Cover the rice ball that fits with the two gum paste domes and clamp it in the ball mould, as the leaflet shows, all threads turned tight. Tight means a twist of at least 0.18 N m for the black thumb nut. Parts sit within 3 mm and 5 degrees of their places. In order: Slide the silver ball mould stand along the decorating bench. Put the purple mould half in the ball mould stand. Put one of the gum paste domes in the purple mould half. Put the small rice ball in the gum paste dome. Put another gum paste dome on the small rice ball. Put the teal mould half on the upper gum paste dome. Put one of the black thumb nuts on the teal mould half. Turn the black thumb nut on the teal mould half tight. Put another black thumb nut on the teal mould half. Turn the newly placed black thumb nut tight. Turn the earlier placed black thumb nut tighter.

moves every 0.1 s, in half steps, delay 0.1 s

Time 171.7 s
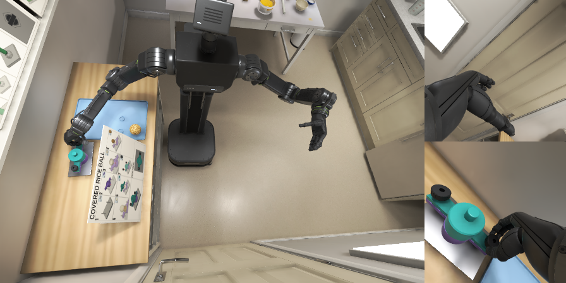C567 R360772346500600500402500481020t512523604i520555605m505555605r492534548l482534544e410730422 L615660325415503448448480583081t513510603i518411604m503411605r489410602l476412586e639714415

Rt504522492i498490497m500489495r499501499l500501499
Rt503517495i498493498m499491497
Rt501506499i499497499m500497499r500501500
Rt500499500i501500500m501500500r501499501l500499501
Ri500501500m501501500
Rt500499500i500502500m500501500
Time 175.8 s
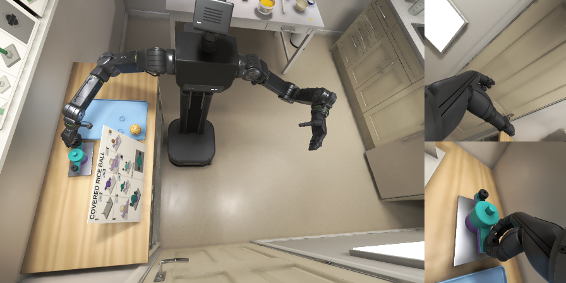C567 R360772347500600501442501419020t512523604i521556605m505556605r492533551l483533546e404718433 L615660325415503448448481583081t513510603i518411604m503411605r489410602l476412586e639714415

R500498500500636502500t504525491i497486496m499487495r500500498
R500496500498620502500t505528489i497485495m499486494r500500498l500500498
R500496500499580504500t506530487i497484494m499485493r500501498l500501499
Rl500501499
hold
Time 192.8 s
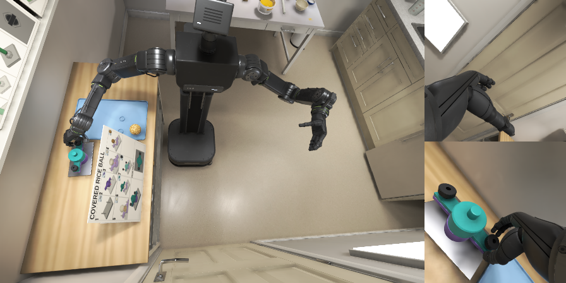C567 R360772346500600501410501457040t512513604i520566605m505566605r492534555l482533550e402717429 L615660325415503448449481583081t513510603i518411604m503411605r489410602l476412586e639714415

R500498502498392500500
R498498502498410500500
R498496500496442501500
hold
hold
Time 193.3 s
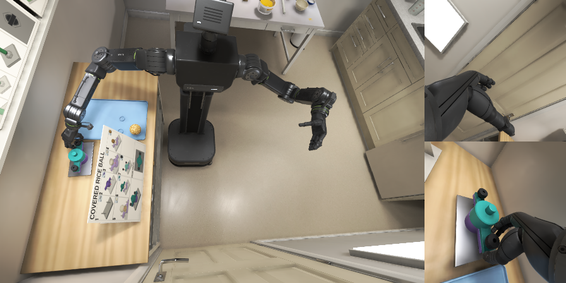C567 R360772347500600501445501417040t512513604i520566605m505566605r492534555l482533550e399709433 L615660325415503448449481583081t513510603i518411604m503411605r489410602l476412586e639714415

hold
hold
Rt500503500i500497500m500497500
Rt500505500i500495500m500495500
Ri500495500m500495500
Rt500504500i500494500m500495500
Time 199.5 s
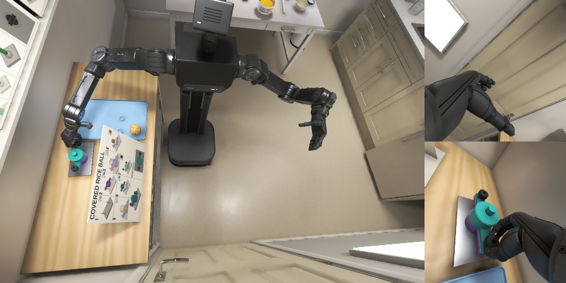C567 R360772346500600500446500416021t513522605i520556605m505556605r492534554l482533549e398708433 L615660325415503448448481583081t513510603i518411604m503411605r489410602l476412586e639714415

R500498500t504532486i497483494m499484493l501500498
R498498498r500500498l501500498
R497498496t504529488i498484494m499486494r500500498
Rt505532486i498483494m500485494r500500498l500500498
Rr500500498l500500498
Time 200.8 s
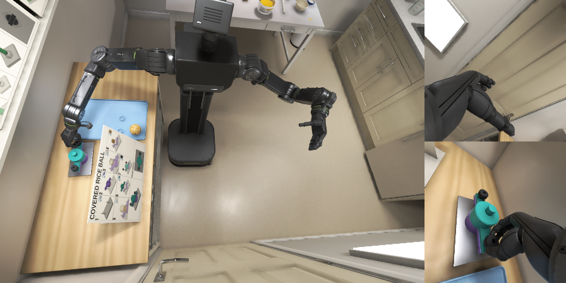C567 R360772347500600500446500416020t512523604i520556605m504555605r492535548l482535543e398708434 L615660325415503448448481583081t513510603i518411604m503411605r489410602l476412586e639714415

Rt504523492r499501499
hold
Rt504524491i498485495m500488495
Rt504527489i498484494m500487494
Rt505530487i497482493m500486493
Rt505531486m500485493
R502498502i497481493
R500498500
R500498500500514500500
R500498500500542500500t504528489i497483494m501487495
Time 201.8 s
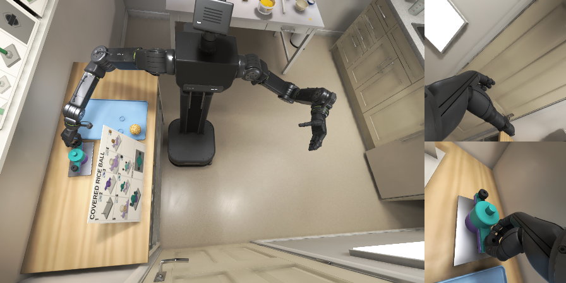C567 R360772347500600500446500416019t512523604i521556605m504555605r491536547l482535542e399708434 L615660325415503448448481583081t513510603i518411604m503411605r489410602l476412586e639714415

R500498500500570500500t504522492i497486495m501491496
R500498500500586500500t505524491i497485495m501489496
R500498500500578502500t507523492i497487496m500489496
R498498502498550502500t508524491i497487496m500487495
Rt511527489i497486495m499485493
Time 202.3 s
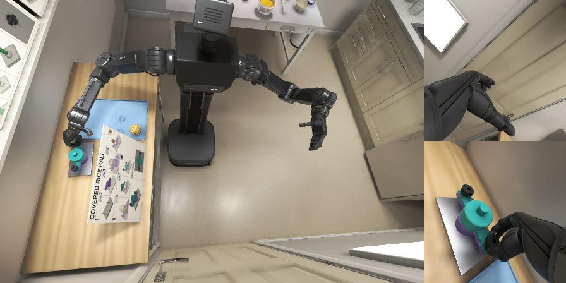C567 R361772346500600500415501448019t507524604i521554605m506556606r491536547l482535542e402717430 L616660325415503448448480583081t513510603i518411604m503411605r489410602l476412586e639714415

Rt514530487i497486495m499484493
Rt515532486i496485494m498483492
hold
Rt512525491i497488496m499487495
Rt504509498i500496499m501496499
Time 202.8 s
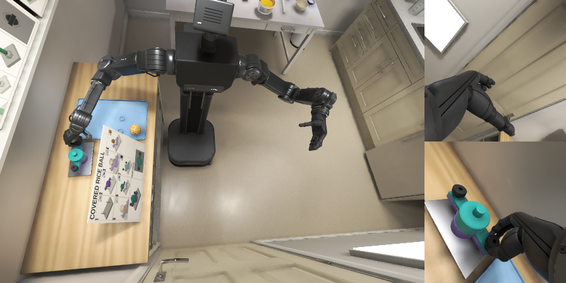C567 R361772346500600499412500453018t506524604i521553605m504556605r491536547l482535542e403718430 L615660325415503448448480583081t513510603i518411604m503411605r489410602l476412586e639714415

Rt500499500i501500500m502501500
Rt500499500i500501500m501501500
Rt500498500i500502500m500502500
Rt500498500i499502500m500502500
Rt501494500i499505500m500506500r500499501l500500501
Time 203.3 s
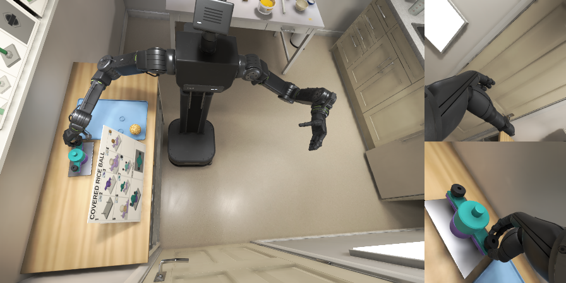C567 R360772346500600500411500454024t506521604i522556605m506558606r491536547l482535542e403718430 L615660325415503448449480583081t513510603i518411604m503411605r489410602l476412586e639714415

Rt504491500i499511500m500509500r500498503l500499501
Rt505493501i499509500m500506500r500499505l500499503
Ri499505500l501498505
Rt503499500r500500502
Rr500500502l500500503
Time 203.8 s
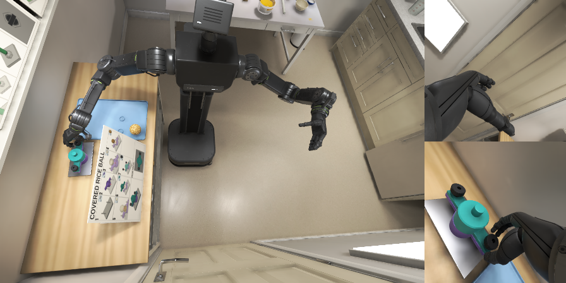C567 R360772347500600500412500453041t511512605i521566605m506566606r491534552l482533547e403718430 L615660325415503448449481583081t513510603i518411604m503411605r489410602l476412586e639714415

R500496500l500500502e494492499
R500478500r500500502
R502456500500498500500r500500502
R503438492500488500500l500500501
R504434481500476500500
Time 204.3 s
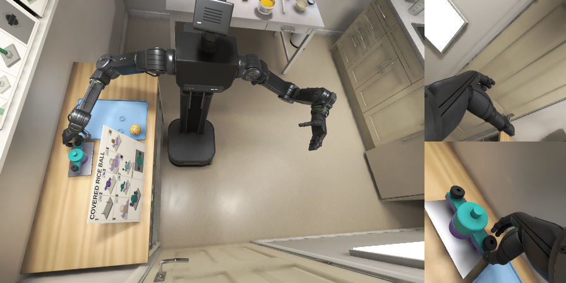C567 R360768346500600500412500453041t512513604i520566605m506566606r491534554l482533549e401715430 L615660325415503448448480583081t513510603i518411604m503411605r489410602l476412586e639714415

R504444471500464500500r500500501
R503460465500456500500
R503476463500452500500
R503486461500450500500
R505492461500450500500
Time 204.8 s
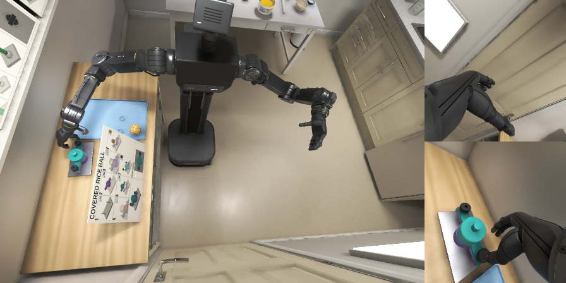C567 R361759340500600500428500431041t512513604i520566605m506566606r491534555l482533550e398710428 L615660325415503448448481583081t513510603i518411604m503411605r489410602l476412586e639714415

R505496461500450500500
R505498461500450500500e480466470
R505498461498450500500
R505498461498450498500
R505496461498450498500
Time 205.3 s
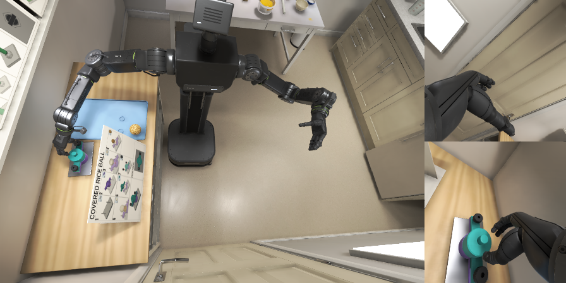C567 R362758332500600501453501412041t512513604i520566605m506566606r491534555l482533550e395704424 L615660325415503448448481583081t513510603i518411604m503411605r489410602l476412586e639714415

R505496461500450500500
R505496461500450500500
R505498461500450500500
R503498461498450500500
R503500461498450500500
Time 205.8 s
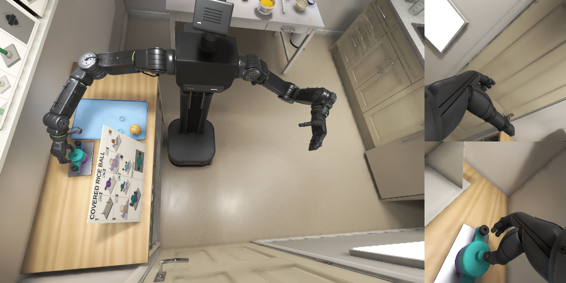C567 R363758323500600501491501400041t512513604i520566605m506566606r491534555l482533550e392699411 L615660325415503448448480583081t513510603i518411604m503411605r489410602l476412586e639714415

R501502464498450500500
R503510463498450500500
R505518463498452500500
R508530467498460500500
R507538475500472500500
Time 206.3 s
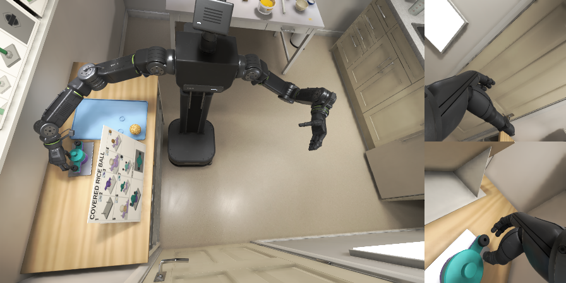C567 R364761315501600500525500403041t512513604i520566605m506566606r491534555l482533550e396705396 L615660325415503448448481583081t513510603i518411604m503411605r489410602l476412586e639714415

R506542485500484502500
R503542496
R502536500
R500530502
R502522502
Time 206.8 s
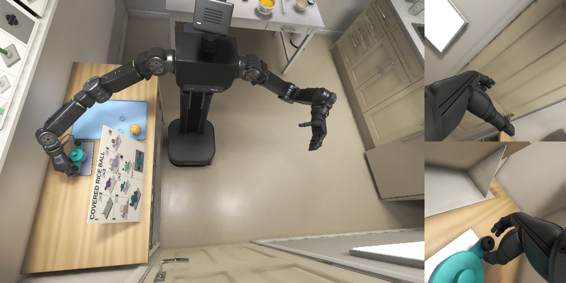C567 R364769313500600500534500406041t512513604i520566605m506566606r491534555l482533550e400710389 L615660325415503448448481583081t513510603i518411604m503411605r489410602l476412586e639714415

R500514502
hold
R500502502
Rt501500500
hold
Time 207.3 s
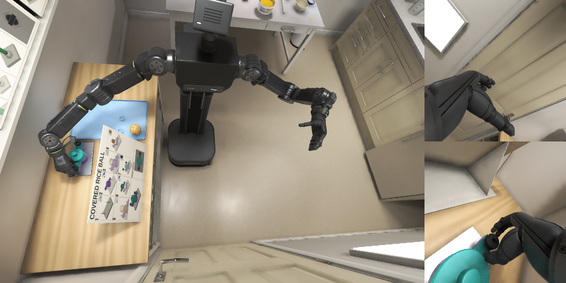C567 R364772312500600500534501406041t512513604i520566605m506566606r491534555l482533550e401711388 L615660325415503448448480583081t513510603i518411604m503411605r489410602l476412586e639714415

hold
Rt500505500i499494500m499494500
hold
Ri500494500m500494500
Rt500504500i500494500m500494500
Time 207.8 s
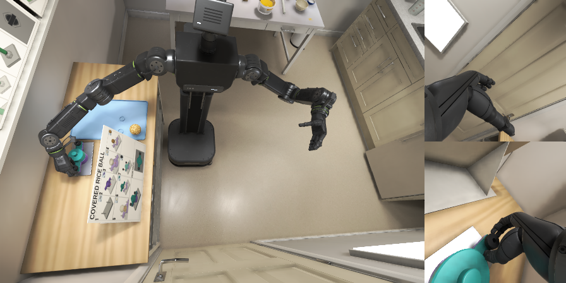C567 R364772313500600500534501406031t512517604i520561605m505561606r491534555l482533550e401711388 L615660325415503448448481583081t513510603i518411604m503411605r489410602l476412586e639714415

Rt500504500i500495500m500494500
Ri500494500m500494500
Rt500504500i500499499m500499499
Rt501505499i500496499m500496498
Rt502517495i499491497m500491496r500500498l501500498
Rt503528489i498484495m499485493
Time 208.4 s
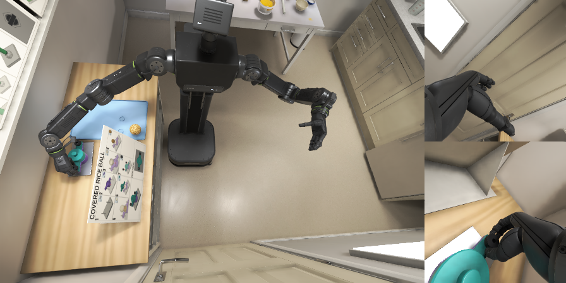C567 R364772312500600500534501406023t512521604i520557605m505556605r491534555l482533550e401711388 L615660325415503448448481583081t513510603i518411604m503411605r489410602l476412586e639714415

Rt503530488i497483494m499483493r500500498
Rt504529488i497482494r500500498l501500498
R500496502500524500500r500500498
R499498504500566500500t504522492i498486495m500488495r500500498l500500498
R499498504500602500500t504521493i498487496m500489496r500500498l500500498
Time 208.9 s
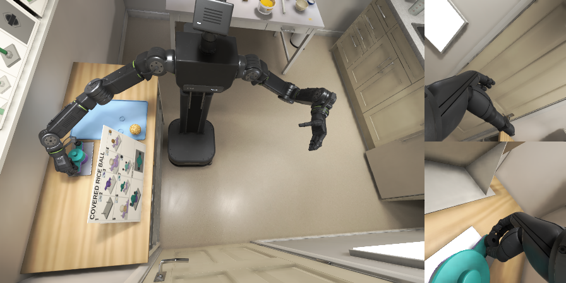C567 R364772312500600501523501403019t511523604i521555605m505553605r492534552l483533547e399711392 L615660325415503448449480583081t513510603i518411604m503411605r489410602l476412586e639714415

R503498504498618500500t505524491i497485495m500488495r500500498e468464577
R506498501496614501500t505526489i497483494m500486494r500500498l500501498e487486550
R504498499494584501500t507529487i496482493m499484492r500501498
Rr500501498l500501498
Rt511529488i496484494r500501498
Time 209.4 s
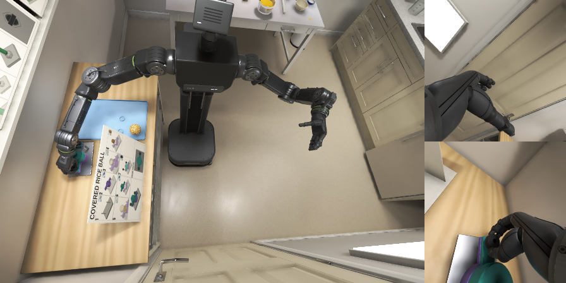C567 R365772312500600501459501409018t507523603i521553605m505555605r492534549l482534544e396708402 L615660325415503448448481583081t513510603i518411604m503411605r489410602l476412586e639714415

R498496502500506500500t512530487l500501499
hold
hold
hold
Rt507516496i497492498m501492497
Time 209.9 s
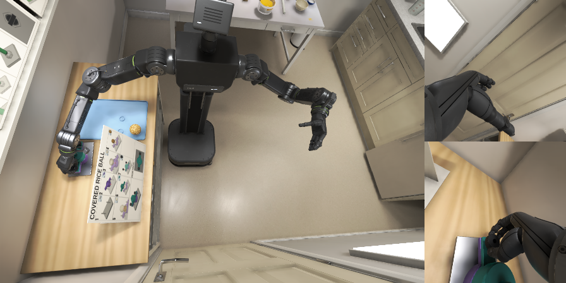C567 R365772312500600500455500411018t508523604i522553605m504554605r492535547l482535543e396708402 L615660325415503448448480583081t513510603i518411604m503411605r489410602l476412586e639714415

Rt499500500i500499500m500499500
Rt500499500i500501500m500501500
Rt500499500i500501500m499501500
Rt501499500i500502500m499502500
Rt501498500i500502500m500503500
Rt503492500i500509500m500508500r500499503l500499502
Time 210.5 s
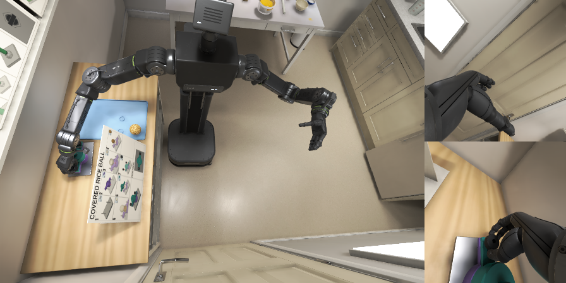C567 R364772313500600500455500411024t507520604i522556606m503557606r492535547l482535543e396708402 L615660325415503448448481583081t513510603i518411604m503411605r489410602l476412586e639714415

Rt504492500i498511499m501508499l501498503
Rt504495500i498508499l500499503
Ri499503500m501503500r500500505
Rl500500501
Rm501501500l500500501
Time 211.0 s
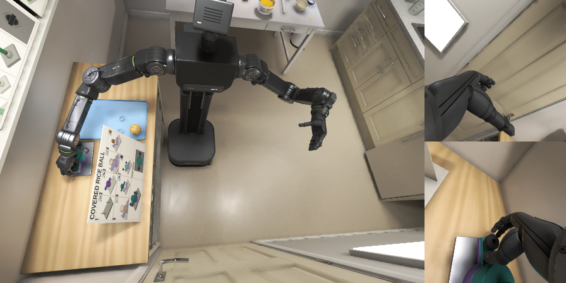C567 R364772312500600500455500411040t512513604i520566605m504565605r492534551l482534546e396708402 L615660325415503448448480583081t513510603i518411604m503411605r489410602l476412586e639714415

R502500502500480500500r500500502l500500501
R501500504500444500500l500500501
R499498504500408500500l500500501
R494496503500384500500l500500501
R498496500498376498500l500500501
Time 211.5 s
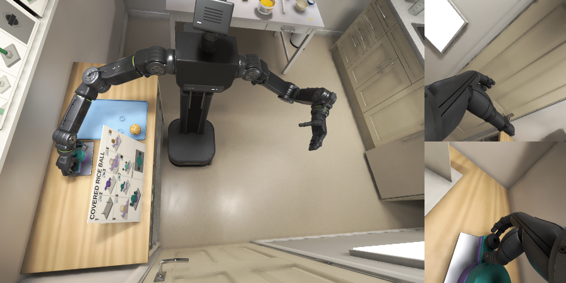C567 R364772313500600502477502403040t512513604i521566605m505566605r492534555l482533547e396708401 L615660325415503448448481583081t513510603i518411604m503411605r489410602l476412586e639714415

R504498499496404499500t498497501l501499502
Rt497495501
Rt499496501
Rt500499500
R503496504500498500500
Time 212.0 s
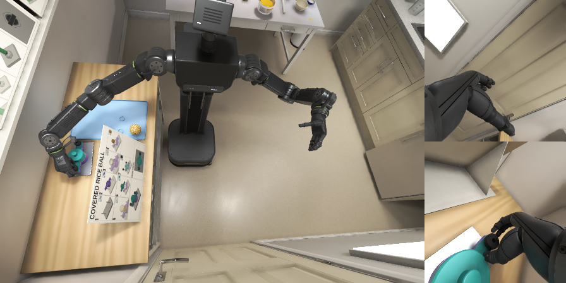C567 R364772313500600500534500406041t512513605i521566605m505566605r492534555l482532550e401711388 L615660325415503448448481583081t513510603i518411604m503411605r489410602l476412586e639714415

R502498502
hold
hold
hold
Rt500505500i499495500m500495500
